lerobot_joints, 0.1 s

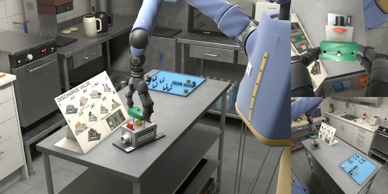R joints -49 138 33 128 -52 8 40, 599 -305 171, 0 0 -100, -55 83 0, 98, tips 0 -63 177, 15 58 178, -15 58 178. Torso joints 820. Base. Camera 776 1456 1025, -11 -91 -40, -99 13 -2
{"j1.pos": -48.9, "j2.pos": 137.6, "j3.pos": 33.1, "j4.pos": 128.0, "j5.pos": -52.3, "j6.pos": 8.1, "j7.pos": 40.0, "grip.pos": 64, "thumb_x.pos": 0.0, "thumb_y.pos": -62.6, "thumb_z.pos": 176.8, "index_x.pos": 15.2, "index_y.pos": 57.8, "index_z.pos": 177.9, "middle_x.pos": -15.2, "middle_y.pos": 58.0, "middle_z.pos": 177.9, "t1.pos": 820.3, "forward.pos": 0.0, "left.pos": 0.0, "turn_left.pos": 0.0}

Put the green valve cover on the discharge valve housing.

{"j1.pos": -50.1, "j2.pos": 138.0, "j3.pos": 32.7, "j4.pos": 128.3, "j5.pos": -51.7, "j6.pos": 5.7, "j7.pos": 40.0, "grip.pos": 55, "thumb_x.pos": 0.0, "thumb_y.pos": -40.1, "thumb_z.pos": 175.8, "index_x.pos": 15.2, "index_y.pos": 40.8, "index_z.pos": 176.9, "middle_x.pos": -15.2, "middle_y.pos": 40.9, "middle_z.pos": 176.9, "t1.pos": 820.2, "forward.pos": 0.0, "left.pos": 0.0, "turn_left.pos": 0.0}
